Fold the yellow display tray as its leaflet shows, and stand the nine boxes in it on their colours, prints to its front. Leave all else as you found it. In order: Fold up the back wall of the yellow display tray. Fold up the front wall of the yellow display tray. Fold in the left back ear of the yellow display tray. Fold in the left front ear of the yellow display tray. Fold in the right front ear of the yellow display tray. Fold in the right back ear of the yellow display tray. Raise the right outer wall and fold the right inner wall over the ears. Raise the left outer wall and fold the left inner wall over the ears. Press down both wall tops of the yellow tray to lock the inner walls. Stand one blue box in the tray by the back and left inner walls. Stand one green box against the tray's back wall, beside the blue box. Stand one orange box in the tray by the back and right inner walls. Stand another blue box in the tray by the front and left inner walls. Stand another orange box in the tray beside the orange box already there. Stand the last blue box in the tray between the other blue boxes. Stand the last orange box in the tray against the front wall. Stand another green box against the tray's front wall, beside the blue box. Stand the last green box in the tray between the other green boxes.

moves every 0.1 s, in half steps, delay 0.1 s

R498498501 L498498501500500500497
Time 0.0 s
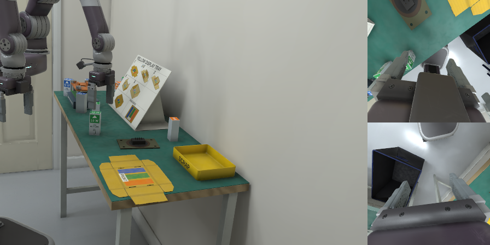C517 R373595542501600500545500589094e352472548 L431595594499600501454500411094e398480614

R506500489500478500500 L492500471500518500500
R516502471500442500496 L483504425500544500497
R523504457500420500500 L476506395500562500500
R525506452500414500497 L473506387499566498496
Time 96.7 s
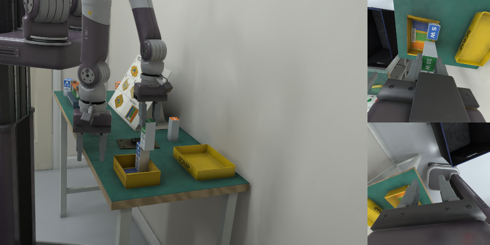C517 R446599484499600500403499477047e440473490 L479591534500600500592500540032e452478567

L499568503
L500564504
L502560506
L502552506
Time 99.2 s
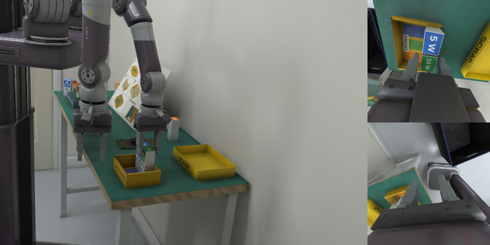C517 R446600484499600500403499477047e440473490 L480614535500600500592500539047e455498565

L499458503
R513492525499506498500 L494440527500512500503
R540482563499516498500 L488438568500536500500
R557474595500524500503 L484444603500554500500
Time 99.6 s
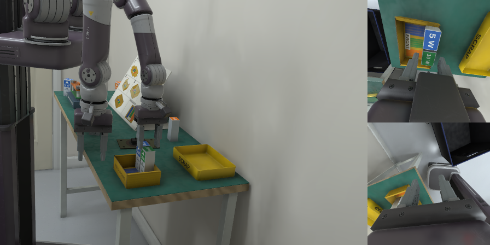C517 R447599486500600500402500478047e441473492 L480606537500600500593500536050e455490566

R558472608500526500500 L483454621502564499500
R549474612500526500500 L483462627502568499504
R537474615500526500500 L481464626503570501500
R522474617502526499500 L478464625503570501500
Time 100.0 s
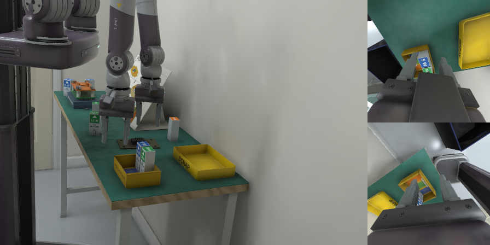C517 R460593508499600500400499496050e451467511 L477596561501600499600499492054e458473578

R511476620502526499500 L478462625504570498500
R502478619500526500503 L481462626504570498504
R499478618499526498500 L481464628503570501500
R495476618499526498500e483482597 L481464628503568501500
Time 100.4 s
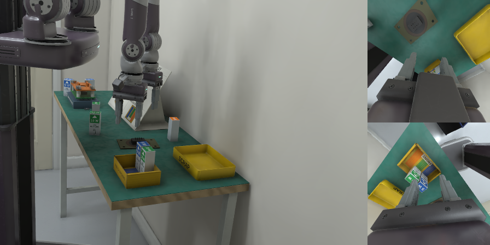C517 R465588533499600500401499516053e456461533 L473588587502600499582498443058e460462594

R495474620500526500500e472482591 L482462625503568501500
R497474608500522500500e461484576 L482460625503570501504
R492478586500516500500 L482460625504570500500
R490484557 L483464612504558500500
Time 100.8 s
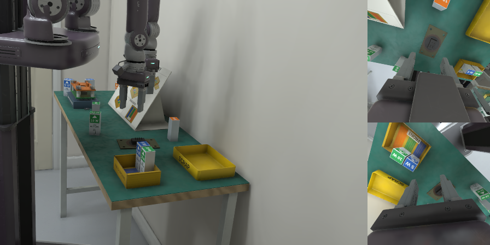C517 R464583558500600500406500534053e452457553 L469580614501600498543498410062e461453616

R493492525 L487472586504538500500
L493482555504522500500
L499490522
L500496504503502501500
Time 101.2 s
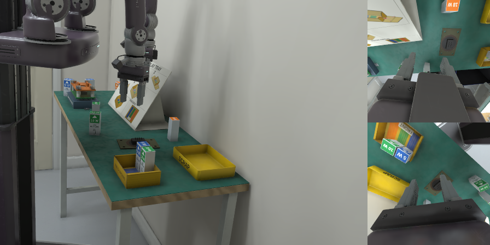C517 R463581566500600500407500537053e449456557 L467575633501600499513499401062e457448632

hold
hold
R497500499500502500500
hold
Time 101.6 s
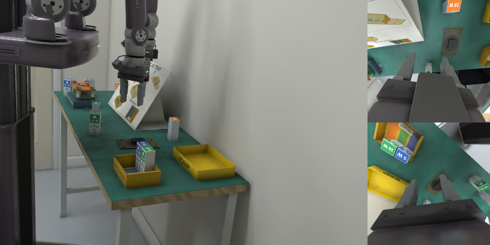C517 R463581566500600500407500537053e449456557 L467574634500600500512500401062e457448633

R497498499500500500500
hold
hold
R498498496 L498498494
hold
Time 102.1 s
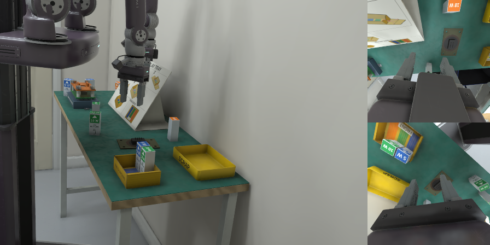C517 R463581566500600500407500537053e449456557 L467574634500600500512500401062e457448633

hold
hold
B500501502
B501505509
